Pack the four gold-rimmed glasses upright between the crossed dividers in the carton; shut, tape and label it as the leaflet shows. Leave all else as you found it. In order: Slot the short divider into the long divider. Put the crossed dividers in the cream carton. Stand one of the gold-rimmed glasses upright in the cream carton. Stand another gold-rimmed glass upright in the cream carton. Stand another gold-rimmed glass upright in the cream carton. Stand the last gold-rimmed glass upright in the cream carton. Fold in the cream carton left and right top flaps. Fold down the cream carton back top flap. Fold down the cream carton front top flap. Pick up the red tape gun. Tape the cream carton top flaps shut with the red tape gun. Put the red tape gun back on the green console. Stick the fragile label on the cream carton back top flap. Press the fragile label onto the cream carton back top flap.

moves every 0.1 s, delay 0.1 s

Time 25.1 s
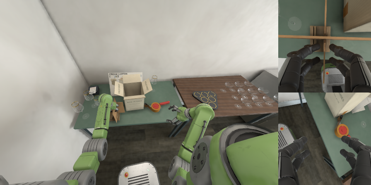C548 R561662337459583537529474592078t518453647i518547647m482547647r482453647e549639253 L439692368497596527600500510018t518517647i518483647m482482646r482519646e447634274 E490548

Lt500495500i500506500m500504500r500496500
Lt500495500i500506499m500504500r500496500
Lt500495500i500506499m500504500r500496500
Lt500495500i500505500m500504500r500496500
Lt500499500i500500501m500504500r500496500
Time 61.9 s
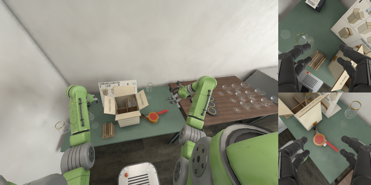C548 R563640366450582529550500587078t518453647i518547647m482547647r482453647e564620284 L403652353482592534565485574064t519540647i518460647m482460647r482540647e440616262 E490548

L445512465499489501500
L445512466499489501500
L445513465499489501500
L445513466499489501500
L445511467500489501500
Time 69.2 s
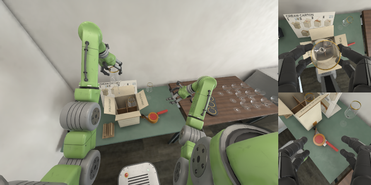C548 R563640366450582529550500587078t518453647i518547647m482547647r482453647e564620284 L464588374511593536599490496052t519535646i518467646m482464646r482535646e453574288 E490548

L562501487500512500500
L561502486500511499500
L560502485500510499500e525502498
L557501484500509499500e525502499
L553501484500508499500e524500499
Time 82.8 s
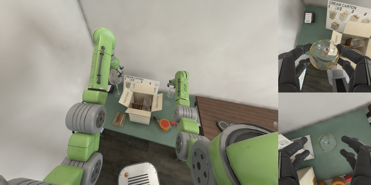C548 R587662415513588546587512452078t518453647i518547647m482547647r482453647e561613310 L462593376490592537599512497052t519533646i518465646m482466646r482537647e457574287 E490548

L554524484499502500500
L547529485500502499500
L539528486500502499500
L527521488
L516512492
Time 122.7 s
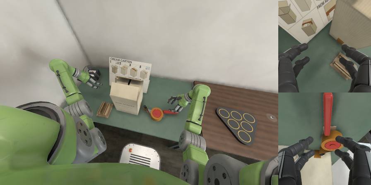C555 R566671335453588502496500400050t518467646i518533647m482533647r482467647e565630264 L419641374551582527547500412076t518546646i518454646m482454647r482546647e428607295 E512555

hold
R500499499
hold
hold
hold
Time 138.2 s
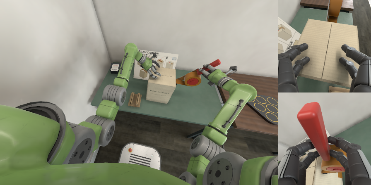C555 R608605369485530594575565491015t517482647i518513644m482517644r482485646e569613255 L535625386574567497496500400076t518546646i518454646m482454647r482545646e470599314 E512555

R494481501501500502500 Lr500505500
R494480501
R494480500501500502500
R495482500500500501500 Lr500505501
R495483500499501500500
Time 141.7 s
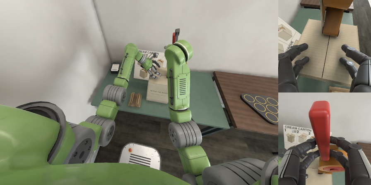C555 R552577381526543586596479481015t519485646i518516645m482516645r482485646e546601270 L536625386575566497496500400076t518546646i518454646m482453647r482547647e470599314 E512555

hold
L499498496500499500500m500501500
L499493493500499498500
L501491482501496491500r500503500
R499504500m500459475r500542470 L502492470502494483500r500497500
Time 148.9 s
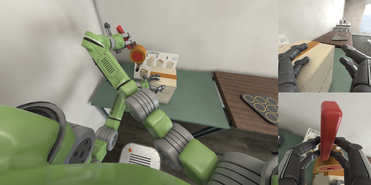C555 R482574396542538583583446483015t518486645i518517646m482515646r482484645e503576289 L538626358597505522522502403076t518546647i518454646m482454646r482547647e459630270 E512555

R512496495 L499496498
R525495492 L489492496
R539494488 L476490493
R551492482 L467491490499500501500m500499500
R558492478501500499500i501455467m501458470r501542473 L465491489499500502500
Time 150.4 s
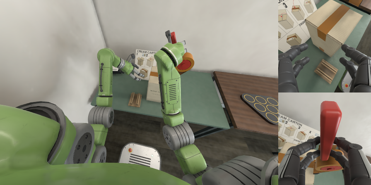C555 R554573371541536583583446483015t518486645i518517646m482515646r482484645e541605269 L498618376561575526542497409076t518546647i518454646m482455646r482546647e456609289 E512555

R527527480 L494498507498496510500
R516520486
R507510492 L499499499
R502503496
Re498504507 Le501509506
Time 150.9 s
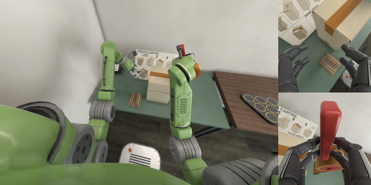C555 R564583364542537583583447482015t518486645i518517646m482515646r482484645e548614258 L496618379551582527547500412076t518546647i518454646m482455646r482546647e458604294 E512555

R500499499e499504507
Re499502505
hold
hold
hold
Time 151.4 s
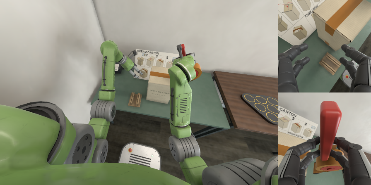C555 R564583364542537583583447482015t518486645i518517646m482515646r482484645e547614259 L496617379551582527547500412076t518546647i518454646m482455646r482546647e458605295 E512555

B502497500
B506490501
L501500500 B512480502
B518469502
B523459502
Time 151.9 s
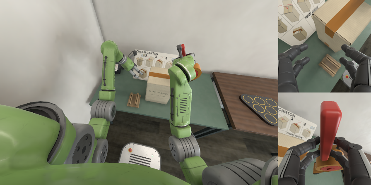C555 R565583364542537583582446482015t518486645i518517646m482515646r482484645e548615259 L497617379551582527547500412076t518546647i518454646m482455646r482546647e459606296 E512555

B527451503
Rt499527486i501455467m501458470r501542475 B531446504
B534441504
B534440504
Ri501455467m501459470r501542474 B534440504
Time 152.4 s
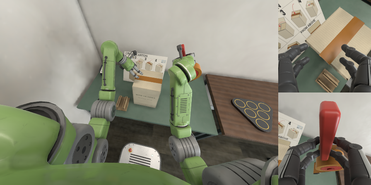C555 R565583364542537583583447482015t518486646i518517646m482514646r482483646e544615258 L496617379551582527547500412076t518546647i518454646m482455646r482546647e455605295 E512555

Rt500528485i501455468m501459471r501543474 B533442504
B532445504
B528451504
Ri501456467m501459471r501543473 B524459503
B518468502
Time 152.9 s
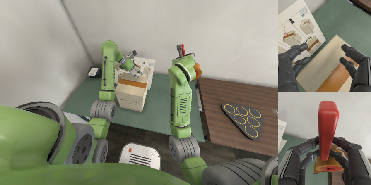C555 R564583364542538583583447482015t519486646i518517646m482514646r482483646e546615258 L495618379550582527547500412076t518546647i518454646m482455646r482546647e457605295 E512555

Ri501456467m501459471r501543473 B513478501
Ri501456468m501459472r501543474 B506488501
R495497497500501499500i501456468m501459471r501543473
Ri501456468m501459471r501543473
Ri501456468m501459471r501543473
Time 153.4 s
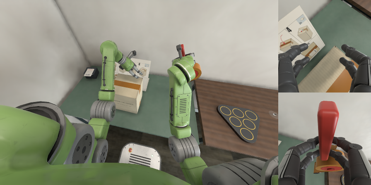C555 R564583364542537583583447482015t519485646i518516646m482514646r482483646e547614259 L495617379551582527547500412076t518546647i518454646m482455646r482546647e458606295 E512555

Ri501456468m501459471r501543473
Ri501456468m501459471r501543473
Ri501456468m501459471r501543473
Ri501456468m501459471r501543473
Ri501456468m501460471r501543473
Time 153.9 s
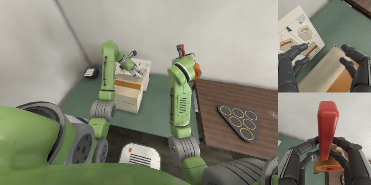C555 R564583364542538582583447482015t519485646i518516646m482514646r482483646e547614259 L496618379551582527547500412076t518546647i518454646m482455646r482546647e458605296 E512555

Ri501456468m501460471r501543473
Ri501456468m501460472r501543473
R500499499499500499500t499528484i501456468m501460472r501543473
R501501498497498496500i501456468m501460472r501543473
R501503497494495493500i501456468m501460472r502543473
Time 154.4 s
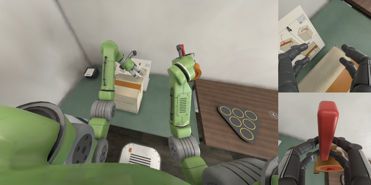C555 R564583364542538582583446482015t519485646i518516646m482514645r482483646e547614259 L496618379551582527547500412076t518546647i518454646m482455646r482546647e459605296 E512555

R501506496489492488500i501456468m501460472r502543473
R502509495484489484500i501456468m501460472r502543473
R502511495481486482500i501456468m501460472r502543473e503498504
R503513496481484481500i501456468m502460472r502543473e503501508 Le500500501
R502512496481482481500i501456468m502460472r502543473
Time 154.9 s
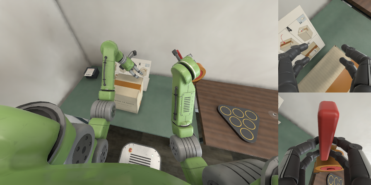C555 R565588363537548579568428512015t519485646i518516646m482514645r482483646e548613259 L496617379551582527547500412076t518546647i518454646m482455646r482546647e459605296 E512555

R503513496481481481500i501456468m502460472r502543473
R503513495482481481500i501456468m502460472r502543473
R503514495483480481500i501456468m502460472r502543473
R502514496484479482500i501456468m502460472r502543473
R502515496484478483500i501456468m502460472r502543473
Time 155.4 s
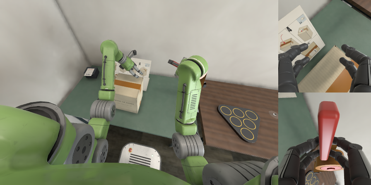C555 R566597361528563573527422557015t519485646i518516646m482514645r482483646e551612261 L496617379551582527547500412076t518546647i518454646m482455646r482546647e458605296 E512555

R502516496485477483500i501456468m502460472r502543473
R503516496486476483500i501456468m502460472r502543473
R502516495487476484500i502456469m502460472r502543473
R502516495487475484500i502456469m502460472r502543473
R502517495488475484500i502456469m502460472r502543473
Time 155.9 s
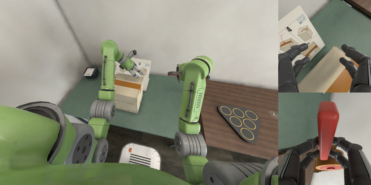C555 R567606359517574565479439576015t519485646i518516645m482514646r482483646e553611261 L496617379551582527547500412076t518546647i518454646m482455646r482546647e458605296 E512555

R502518495489474485500i502456469m502460472r502543473
R502519494490473486500i502456469m502460472r502543473
R501520493490473487500i502456469m502460472r502543473
R501521493491472487500i502456469m502460472r502543473
R501521493492472488500i502456469m502460472r502543473
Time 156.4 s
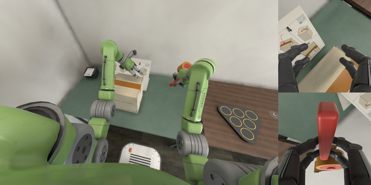C555 R568618357506583555432463564015t519485646i518516645m482514646r482483646e555612261 L496617379551582527547500412076t518546647i518454646m482455646r482546647e458605296 E512555

R501523492492471489500i502456469m502460472r502543473
R500523492493471490500i502456469m502460472r502543473
R500523492494471491500i502456469m502460472r502543473
R499523491494470491500i502456469m502459472r502543473
R499524490495470492500i502456469m502459472r502543473
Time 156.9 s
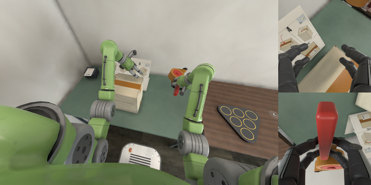C555 R568631353495590543404483524015t518485646i518516645m482514646r482483646e557615261 L496617379551582527547500412076t518546647i518454646m482455646r482546647e458605296 E512555

R499524490496469493500i502456469m502459472r502543473
R499524489497469494500i502456469m502459472r502543473
R499523489498469495500i502456469m502459471r502543472
R498524489498469497500i502456469m502459471r502543472
R498524489499469498500i502456469m502459471r502543472
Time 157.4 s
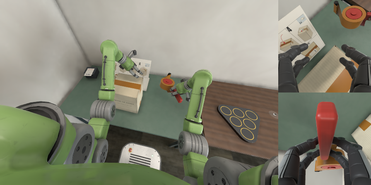C555 R567643348485594531403492476015t518485646i518516645m482515646r482484646e559618261 L496617379551582527547500412076t518546647i518454646m482455646r482546647e458605296 E512555

R498523488500469498500i502456469m502459471r502543472
R498522488500469499500i502456469m502459471r502543472
R497522488501468500500i502456469m502459471r502543472
R497522488501468501500i502456469m502459471r502543472
R497521488502468502500i502456469m502459471r502543472
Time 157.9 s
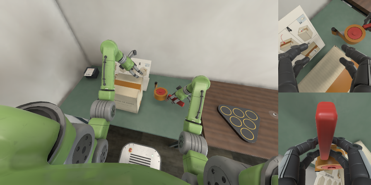C555 R565656342473595517431494428015t518485646i518516645m482515646r482484646e560621261 L496617379551582527547500412076t518546647i518454646m482455646r482546647e458605296 E512555

R497519489503469504500i502457469m502459471r502543472
R497519489504469505500i502457469m502459471r502543472
R497517489505469506500i502457470m502459471r502543472
R497517489505471506500i502457470m502459471r502543472
R498514491505474506500i502457470m502459471r502543472
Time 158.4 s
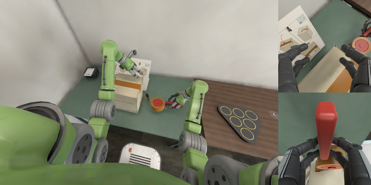C555 R563666336461592504480496402015t518485646i518516645m482515646r482484646e562625263 L496617379551582527547500412076t518546647i518454646m482455646r482546647e458605296 E512555

R498509493504481505500i502457470m502459471r502543472
R499505496503488504500i502457470m502459471r502543472
R499501497502494503500i502457470m502459471r502543472
Ri502457470m502459471r502543472
R500498499i502457470m502459471r502543472
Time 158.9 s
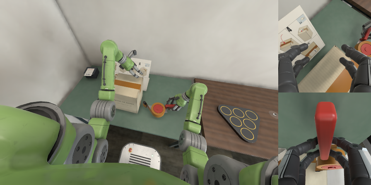C555 R563671334456590498506501400015t518485646i518516645m482515646r482484646e563626264 L496617379551582527547500412076t518546647i518454646m482455646r482546647e458605296 E512555

Ri502457470m502459471r502543472
R500500499499501502500i502457470m502459471r502543472
R500504499i502457470m502459471r502543472
R500511499499501503500i502457470m502459471r502543472
R500522499500502503500i502457470m502459471r502543472
R500530498500503504500i502457470m502459471r502543471
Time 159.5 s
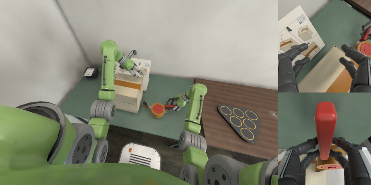C555 R563673334454589498504500400015t518485646i518516645m482515646r482484646e563627264 L496617379551582527547500412076t518546647i518454646m482455646r482546647e458605296 E512555

R500530498500503503500i502457470m502459471r502543471
R500524499500502502500i502457471m502459471r502543472
R500517499i502457471m502459471r502543472
R500511498500501501500i502457471m502459471r502543472
Ri502457471m502459471r502543472
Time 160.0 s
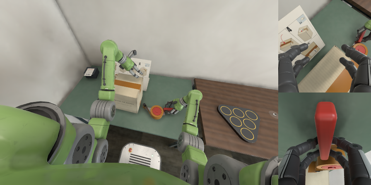C555 R562687334452588499501500400015t518485646i518516645m482515646r482484646e563633262 L496617379551582527547500412076t518546647i518454646m482455646r482546647e458605296 E512555

Ri502457471m502459471r502543472
Ri502457471m502459471r502543472
Ri502457471m502459471r502543472
Ri502457471m502459471r502543472
Ri502457471m502459471r502543472
R498499500i502457471m502459471r502543472
Ri502457471m502459471r502543471
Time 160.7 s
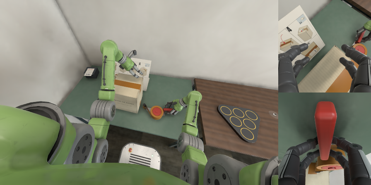C555 R563688334452587500500500400015t518485646i518516645m482515646r482484646e563633262 L496617379551582527547500412076t518546647i518454646m482455646r482546647e458605296 E512555

Ri502457471m502459471r502543471
Ri502457471m502459471r502543471
Ri502457471m502459471r502543471
Rt499527486i502459473m502460473r502542473
R500499499500500500500t500514494i501478490m501478490r501522490
Rt501500500i500499500m500499500r500501500
R499499499t500499500i500501500m500501500r500499500
Rt500499500i500501500m500501500r500499500
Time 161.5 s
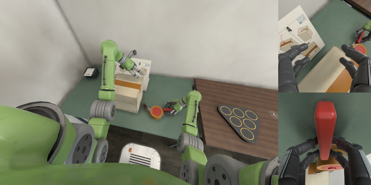C555 R562688334452588500500500400018t519483646i518517646m482516647r482482647e563634262 L496617379551582527547500412076t518546647i518454646m482455646r482546647e458605296 E512555

Rt499499499i500501499m500501499r500499499
Rt500497499i500502499m500502499r500498499
Rt500491500i500509500m500510500r500491500
Rt500491501r500492500
Rt500494501i500506501
Rm500503500r500498500
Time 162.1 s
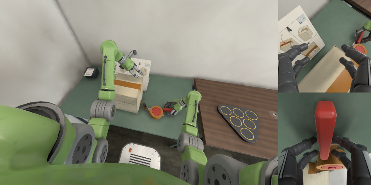C555 R562688334452587500500500400036t518474646i518526646m482526646r482474646e563634262 L496617379551582527547500412076t518546647i518454646m482455646r482546647e458605296 E512555

R501495499 L496496498
R502488499 L490491498
R504477499 L480481500500498499500
R505468499 L470470505500497498500
R505467500499505498500 L469458515501495496500
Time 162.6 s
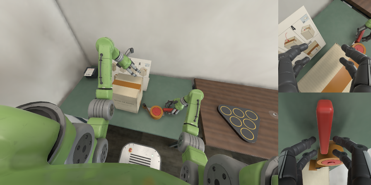C555 R563682334452588500500500400038t518473646i518527646m482527646r482473646e564632262 L490612379551582528548500412076t518546647i518454646m482455646r482546647e457603296 E512555

R503475500497513496500 L474451526501494494500
R504479504497522495500 L489448531501492493500
R507477509498530494500 L507446530502490493500e500468527
R510472515500535494500e496498493 L526447518503489494500e511477517
R512468520502536496500e497497498 L540450502505488496500e520485505
